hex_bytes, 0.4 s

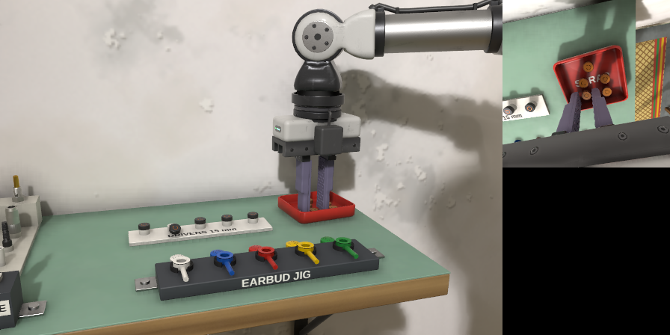R 87 215 632, -1 100 1, 94 0 33, 19. Camera 240, 0 25 97, 100 0 0

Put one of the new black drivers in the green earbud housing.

8065A86E97FF80484BCDC
